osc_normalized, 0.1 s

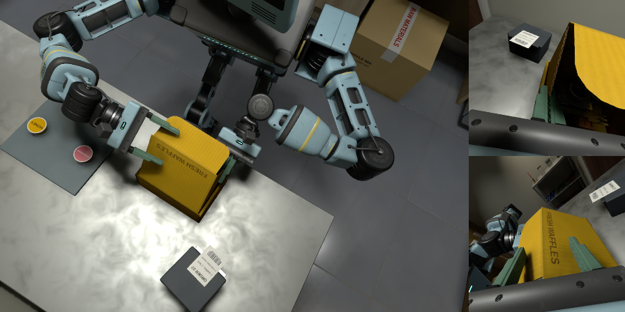R 546 -22 996, -4 95 -31, 88 -11 -47, 73. L 535 122 911, 86 -12 -50, -12 -99 2, 1. Base. Camera 835 169 1752, -41 -4 -91, -38 92 13

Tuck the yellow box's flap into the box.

[0.000, -0.001, -0.012, -0.014, -0.107, 0.002, -0.17, 0.000, 0.000, 0.000, 0.000, 0.000, 0.000, 0.94, 0.000, 0.000, 0.000]
